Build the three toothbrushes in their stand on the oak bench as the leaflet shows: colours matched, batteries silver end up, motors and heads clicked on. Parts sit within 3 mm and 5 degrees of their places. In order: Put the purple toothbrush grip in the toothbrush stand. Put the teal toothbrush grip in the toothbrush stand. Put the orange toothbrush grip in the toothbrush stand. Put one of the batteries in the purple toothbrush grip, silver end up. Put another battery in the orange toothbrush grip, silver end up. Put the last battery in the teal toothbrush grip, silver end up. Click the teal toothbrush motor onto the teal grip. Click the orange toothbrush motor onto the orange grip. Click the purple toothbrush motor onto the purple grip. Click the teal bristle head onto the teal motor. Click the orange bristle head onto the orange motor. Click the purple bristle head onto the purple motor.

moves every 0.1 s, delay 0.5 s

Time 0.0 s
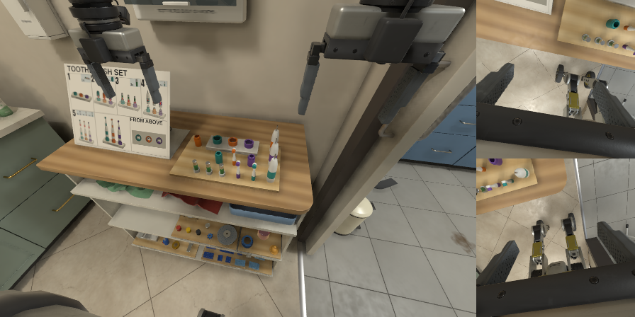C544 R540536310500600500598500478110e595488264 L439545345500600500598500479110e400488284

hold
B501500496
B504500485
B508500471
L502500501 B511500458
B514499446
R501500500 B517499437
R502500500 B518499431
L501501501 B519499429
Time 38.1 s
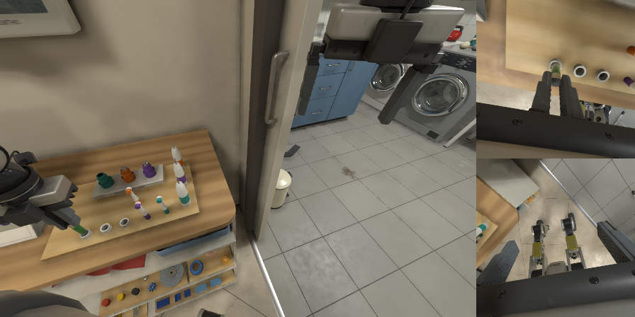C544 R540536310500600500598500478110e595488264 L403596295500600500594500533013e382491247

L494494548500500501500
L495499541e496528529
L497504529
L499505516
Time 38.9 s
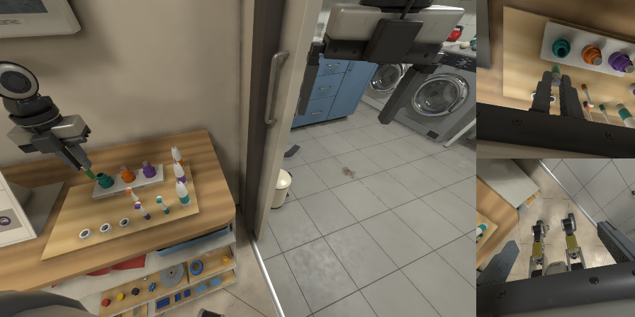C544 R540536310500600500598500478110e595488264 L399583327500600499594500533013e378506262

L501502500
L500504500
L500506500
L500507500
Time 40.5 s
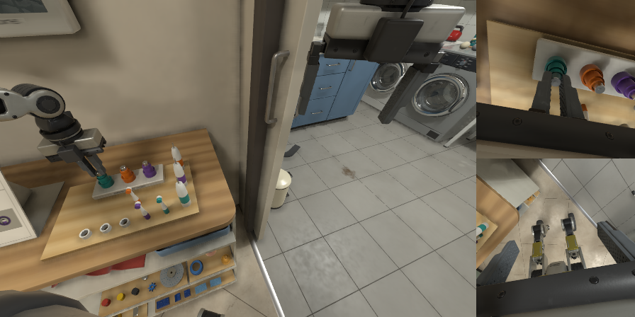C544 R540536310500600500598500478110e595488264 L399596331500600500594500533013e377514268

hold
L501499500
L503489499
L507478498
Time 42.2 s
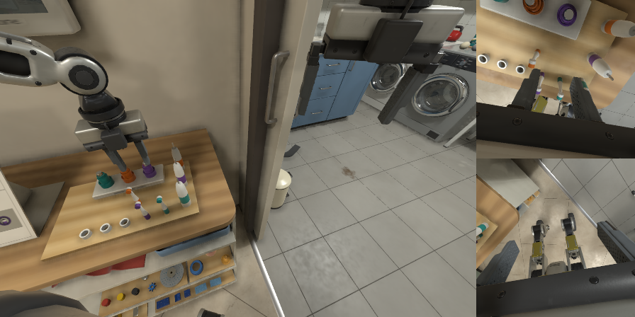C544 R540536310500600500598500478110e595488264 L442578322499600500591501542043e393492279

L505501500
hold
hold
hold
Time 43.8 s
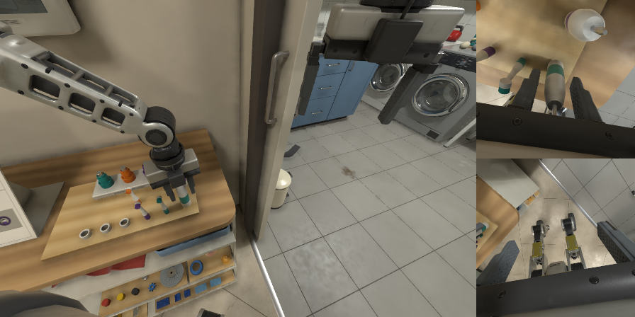C544 R540536310500600500598500478110e595488264 L461602317500600500589501545043e410500301

hold
L500497500
L500486500
L500473500
L498463500
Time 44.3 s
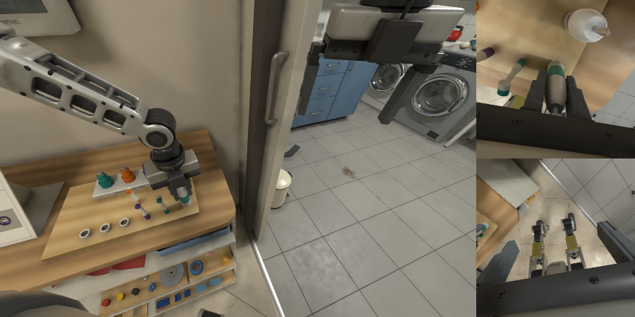C544 R540536310500600500598500478110e595488264 L461602317500600500589500545025e410500301

L494458501500500500500
L479464505
L463474508
L453485511
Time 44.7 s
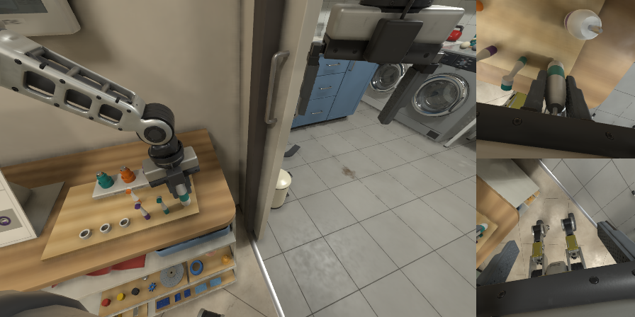C544 R540536310500600500598500478110e595488264 L461596317500600500589500545025e408497298

L448493512e463525470
L446498513
L445501513
L445501513
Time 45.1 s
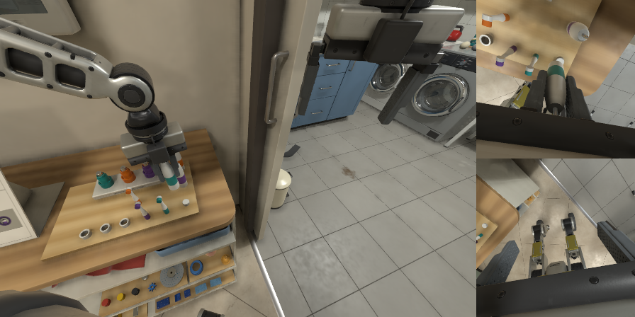C544 R540536310500600500598500478110e595488264 L452580319500600500589500545025e396495286

L445501512
L445501512
L447503512
L459508509
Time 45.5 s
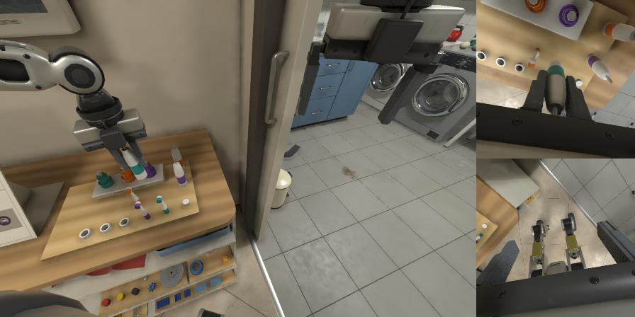C544 R540536310500600500598500478110e595488264 L429578325501600500589499545025e381507273

L473511506
L485508503
hold
hold
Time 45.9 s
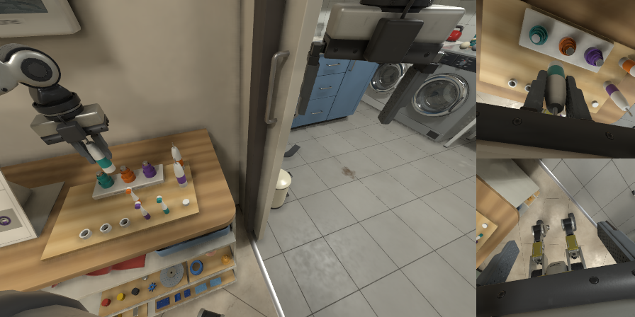C544 R540536310500600500598500478110e595488264 L406578330501600500589499545025e375522265

hold
L499505500
L499510501
L499511501
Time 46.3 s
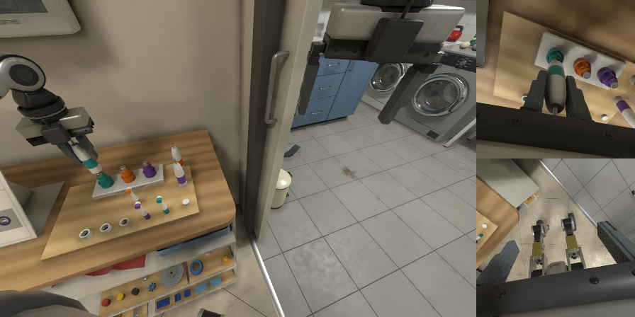C544 R540536310500600500598500478110e595488264 L399582331500600500589500545025e374527264

L500508500
L500508500
L500507500
L500507500
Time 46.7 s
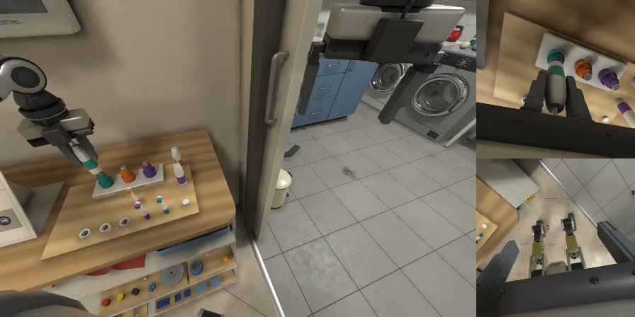C544 R540536310500600500598500478110e595488264 L399583332500600500589500545025e374528264

L500507500
L500506500
hold
L499500500
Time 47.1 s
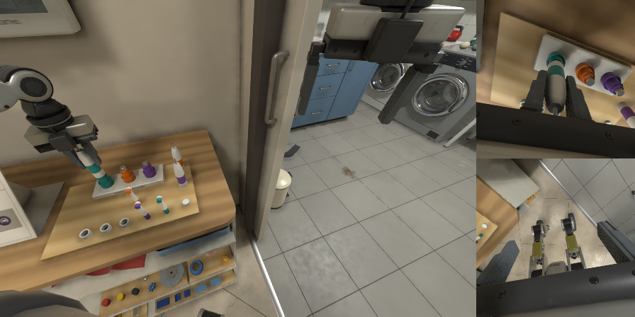C544 R540536310500600500598500478110e595488264 L399587332500600500589500545025e374527264

L499495500
L500494500
L500496500
hold
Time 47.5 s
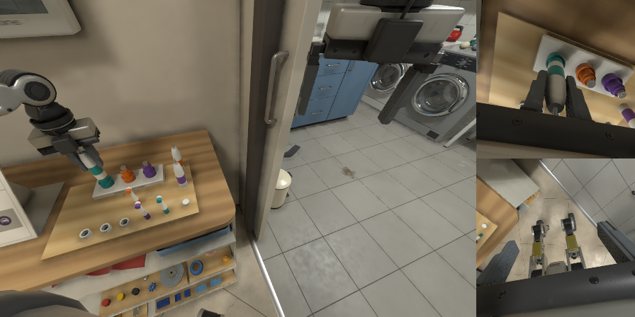C544 R539536310500600500598500478110e595488265 L399588332500600500589500545025e374526265

hold
L500503500
L500505500500500500515
L500504500
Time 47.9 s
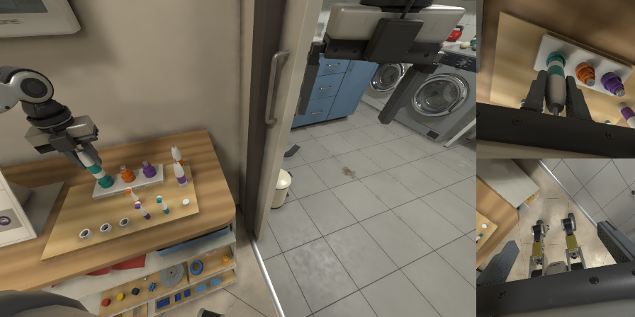C544 R540536310500600500598500478110e595488264 L399587332500600500589500545025e374527264

hold
hold
L500498500
L500489500
L500477500
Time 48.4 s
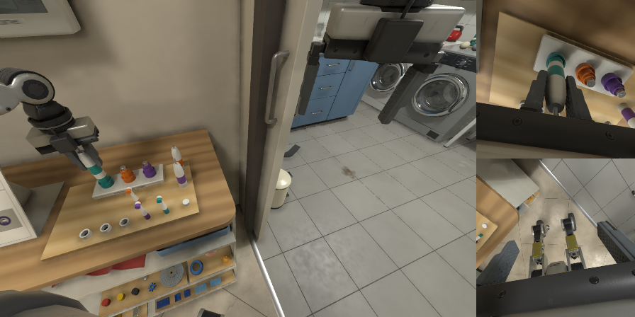C544 R540536310500600500598500478110e595488264 L399588332500600500589500545040e374527264

L500463500
L501455500
L504458501e503475502
L509465504500501500500e506470505
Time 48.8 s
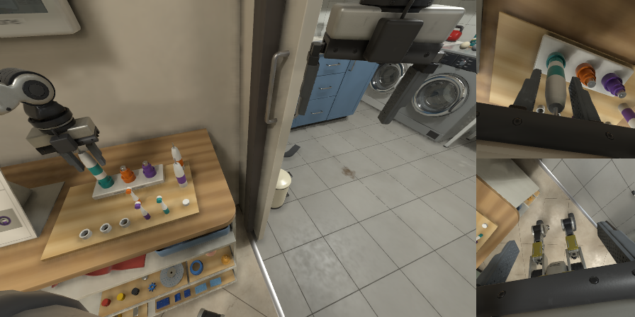C544 R540536310500600500598500478110e595488264 L399586332500600500589500545040e374527264

L522475509500502500500e512460511
L537484515500503500500e520455520
L545493518500503500500
L547500519500504500500
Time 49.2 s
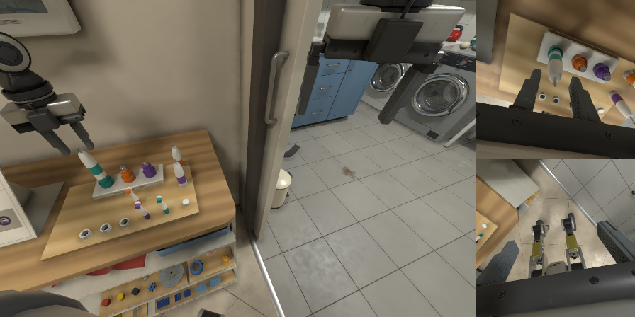C544 R540536310500600500598500478110e595488264 L399571332500600500589500545040e374523264

L547506518500504499500
L547510518500504499503
L545514518501504499500
L543518518501503499500
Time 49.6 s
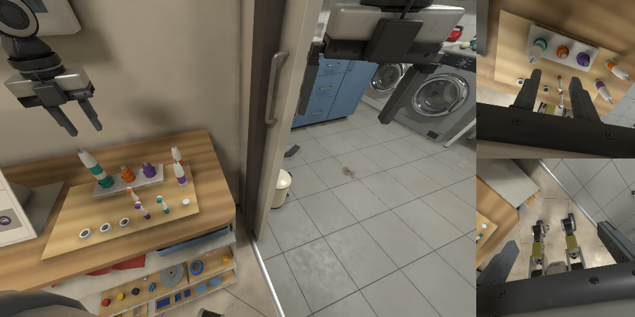C544 R540536310500600500598500478110e595488264 L411561337500600500591500542040e380507269

L539524516501502499500
L533528514501502500500
L521527509
L510522505
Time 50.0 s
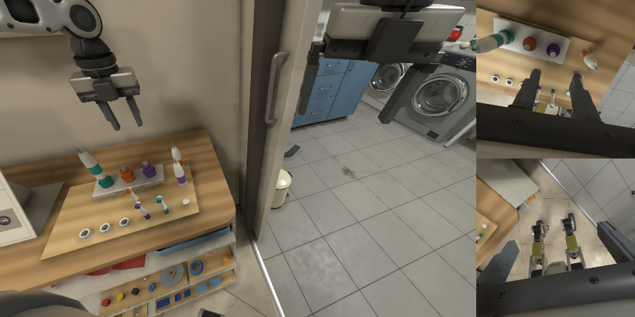C544 R540536310500600500598500478110e595488264 L432564345499600499593501536043e393495283

L503513502
hold
hold
hold
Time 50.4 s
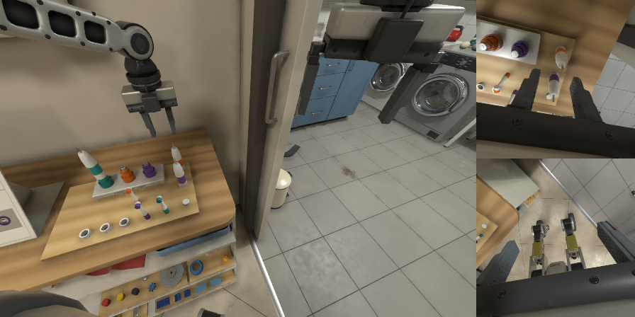C544 R540536310500600500598500478110e595488264 L448575351499600500595501533043e406495295

hold
hold
L499500500
hold
hold
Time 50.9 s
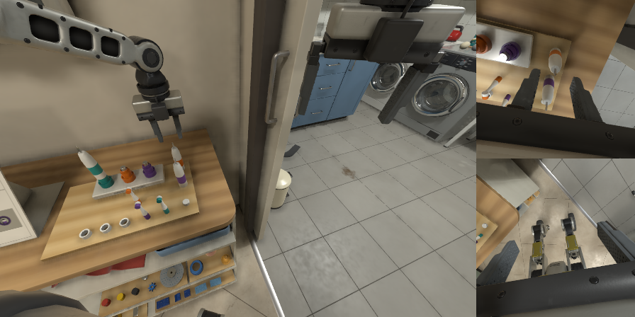C544 R540536310500600500598500478110e595488264 L449579352500600500594500533043e409497299

hold
L500512500
L500526500
L500539500
L501545500
L500538500
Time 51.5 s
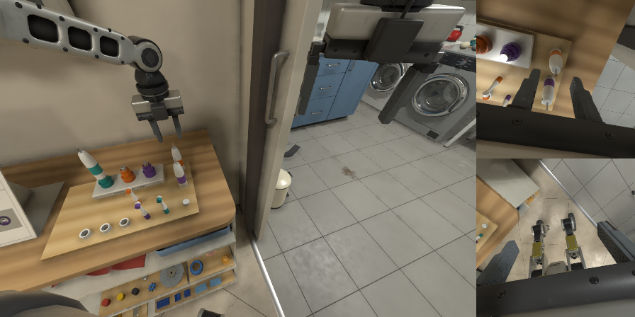C544 R540536310500600500598500478110e595488264 L449579352500600500594500533043e409497298

L500526500
L500512500
hold
L500500500
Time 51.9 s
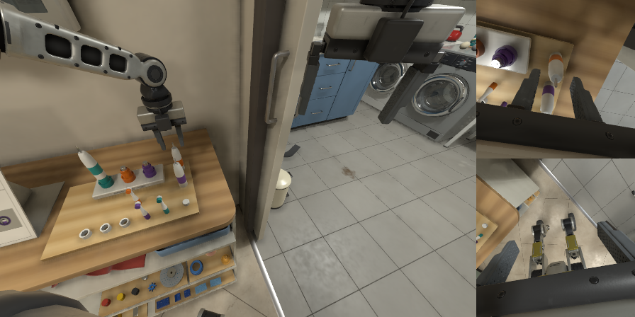C544 R540536310500600500598500478110e595488264 L449590352500600500594500533043e410501301

L500500500500500500460
L500500500500500500460
L500500500500500500474
hold
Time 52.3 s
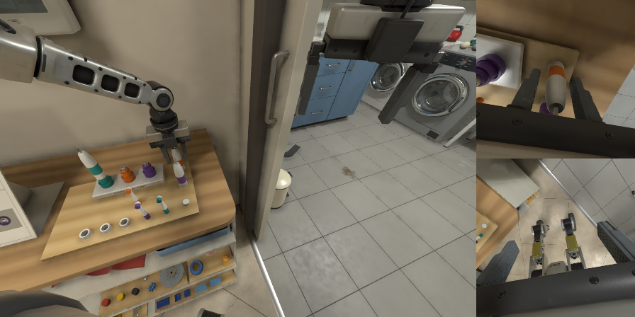C544 R540536310500600500598500478110e595488264 L449602352500600500594500533043e412506305

L500498500
L500487499
L498475499
L492468497
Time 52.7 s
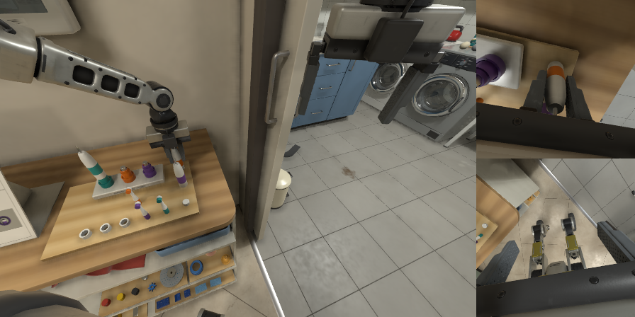C544 R540536310500600500598500478110e595488264 L449602352500600500594500533025e412506305

L486467494
L476468490
L467471487
L460477484
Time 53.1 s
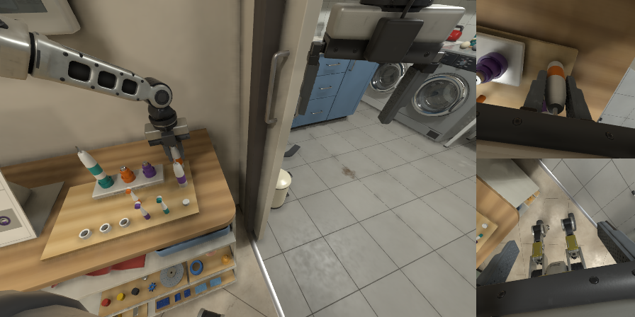C544 R540536310500600500598500478110e595488264 L449598351500600501594500533025e411505304

L455483481
L452490480
L454498481
L466508486499500500500
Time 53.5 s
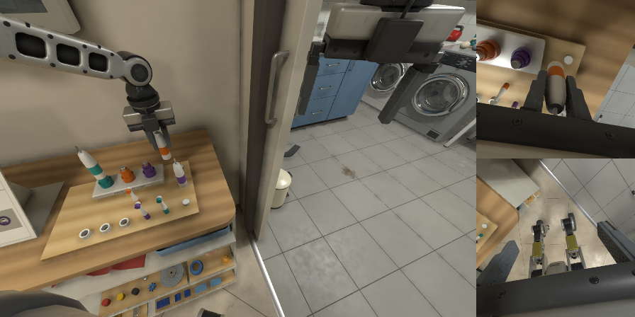C544 R540536310500600500598500478110e595488264 L439582347500600501594500533025e400499293

L480515491
L491511496
L497504499
hold
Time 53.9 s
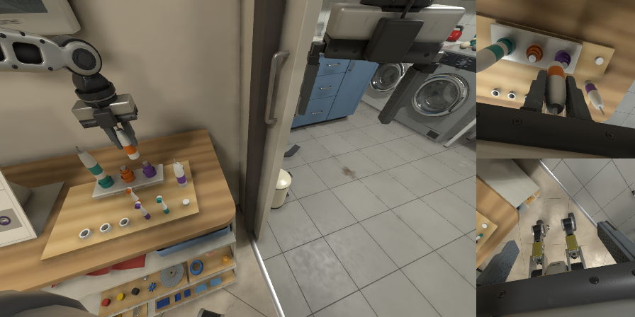C544 R540536310500600500598500478110e595488264 L421577340500600501594499533025e388501281

hold
L500505501
L500510501
L499510501
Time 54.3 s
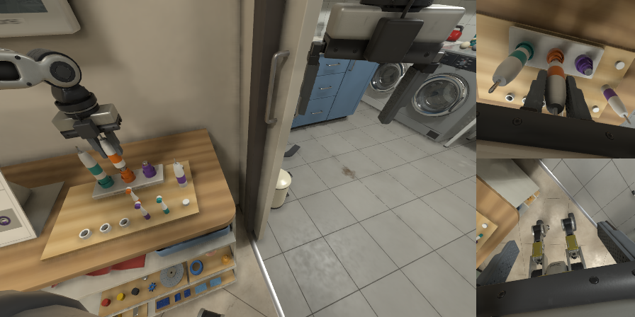C544 R540536310500600500598500478110e595488264 L413582337500600500594500533025e381508274

L499508501
L500507500
L500507500
L500508500
L500507500
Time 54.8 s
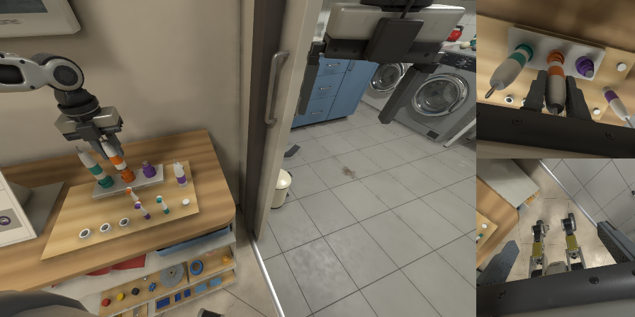C544 R540536310500600500598500478110e595488264 L413584337500600500594500533025e382508275

L500505500
hold
L499500500
L499495500
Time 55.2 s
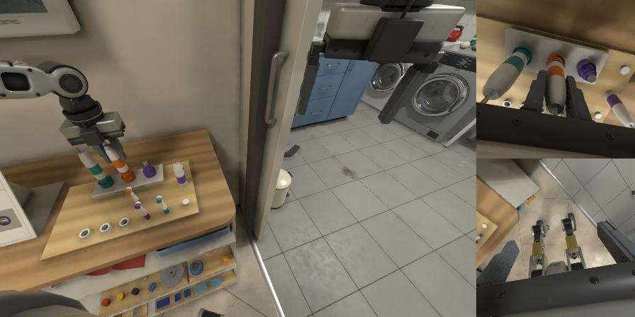C544 R540536310500600500598500478110e595488264 L413587337500600500594500533025e382509276

L500494500
hold
hold
hold
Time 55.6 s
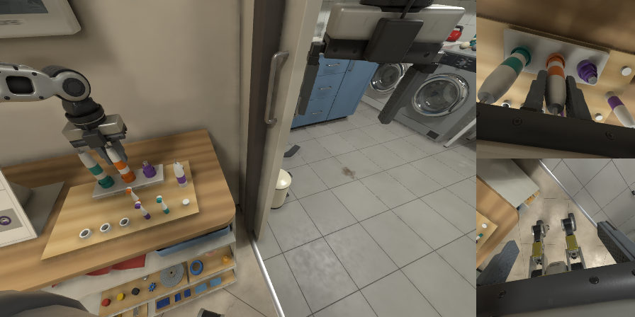C544 R539536310500600500598500478110e595488265 L413588337500600500594500533025e382509277

hold
hold
L500499500
hold
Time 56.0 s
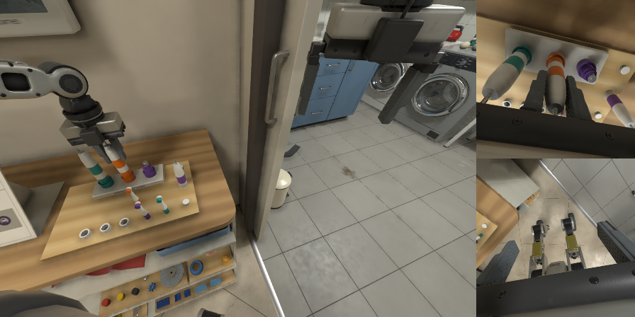C544 R540536310500600500598500478110e595488264 L413587337500600500594500533025e382509276

hold
hold
L501503500
L501506500500500500515
L500504500
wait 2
L500499500
L500489500
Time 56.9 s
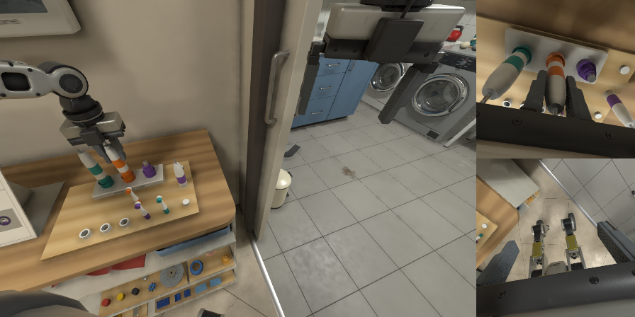C544 R540536310500600500598500478110e595488264 L413587337500600500594500533025e382509276

L500476500
L500462500
L501455500
L505457499
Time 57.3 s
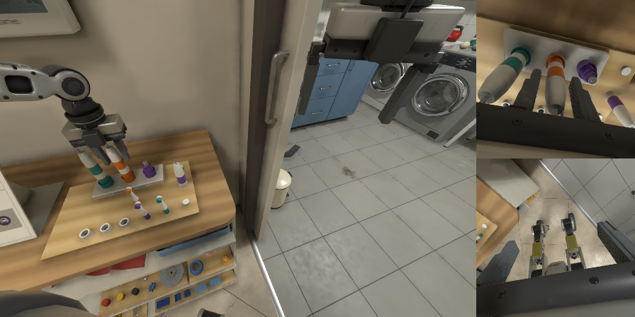C544 R540536310500600500598500478110e595488264 L413588337500600500594500533040e382509276

L511464499
L526475499
L541487498
L549498497
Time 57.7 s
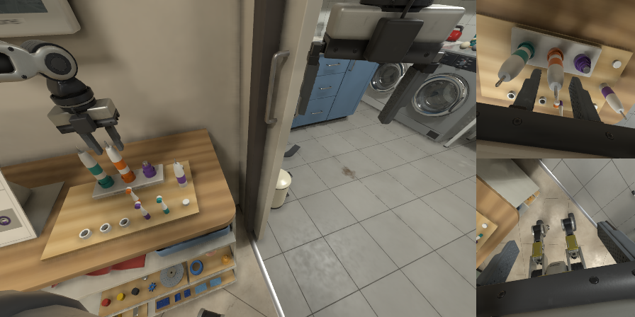C544 R540536310500600500598500478110e595488264 L414573337500600500594499533040e382506273

L550506497500500500503
L548513498
L546519498
L539526498
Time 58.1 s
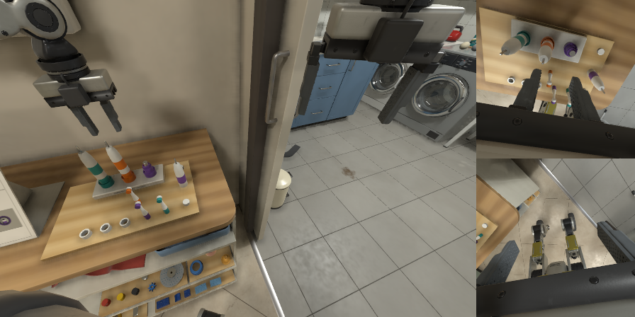C544 R540536310500600500598500478110e595488264 L422562337500600500594500533040e385500274

L531530498
L519529499
L509524500
L503513500
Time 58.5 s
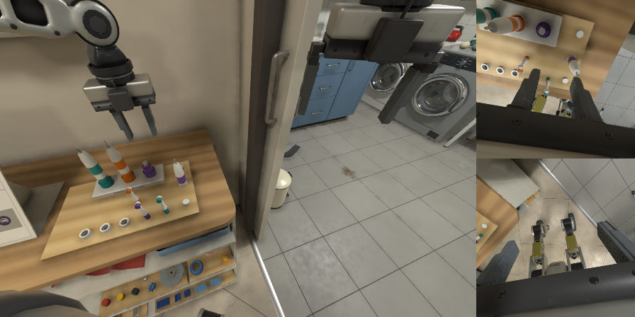C544 R540536310500600500598500478110e595488264 L446566335499600500594501533043e399490285

L500504500
hold
hold
L500512500e499507505
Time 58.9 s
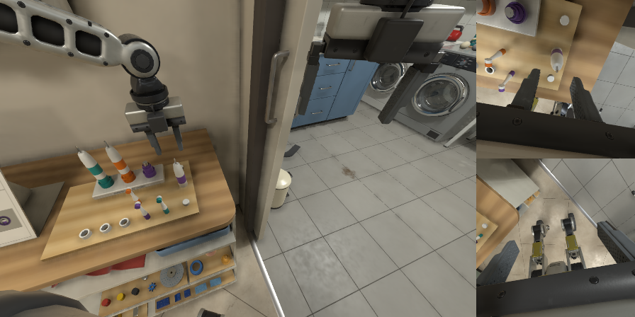C544 R540536310500600500598500478110e595488264 L455578335500600500594500533043e406491293

L500526500
L500539500
L500545500
L499538500
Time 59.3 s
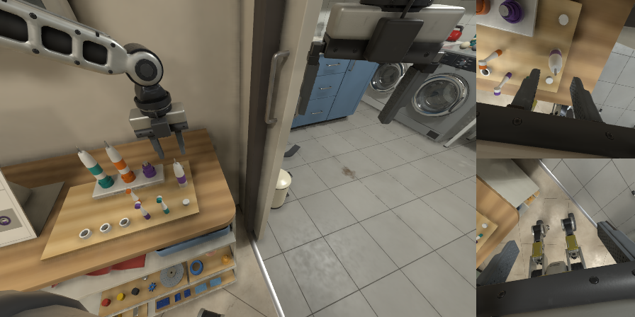C544 R540536310500600500598500478110e595488264 L455579335500600500594500533043e406492293

L500525500
L500512499
hold
hold
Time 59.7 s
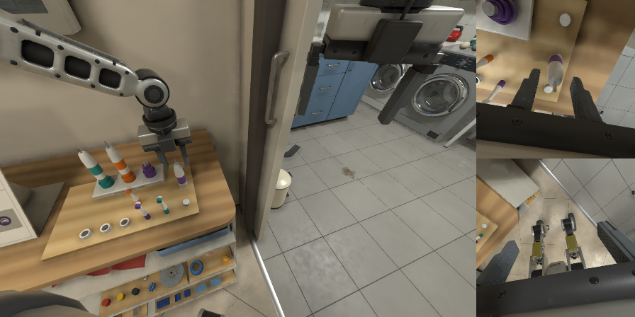C544 R540536310500600500598500478110e595488264 L455593335500600500594500533043e407496297

L500500500500500500460
L500500500500500500460
L500500500500500500474
hold
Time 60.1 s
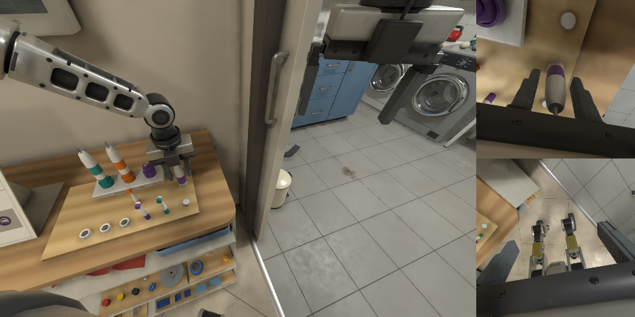C544 R540536310500600500598500478110e595488264 L455602334500600500594500533043e410501302

L500497500
L499486501
L498473501
L492466502
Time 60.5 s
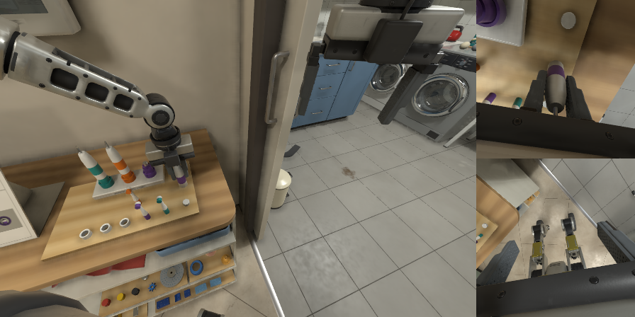C544 R540536310500600500598500478110e595488264 L455602334500600500594500533025e410501302

L484465504
L473468507
L464473510
L458481512
L457489512
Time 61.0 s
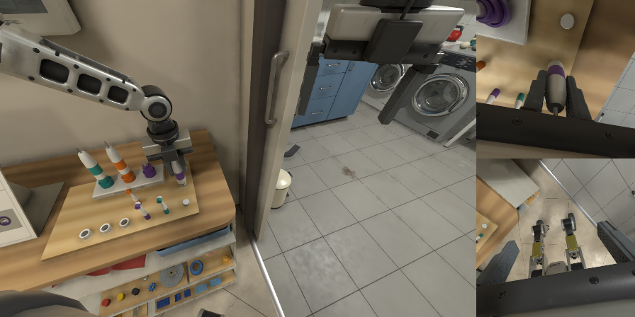C544 R540536310500600500598500478110e595488264 L454594335500600500594500533025e406497297

L466501509
L478509506
L489507503
L497502501
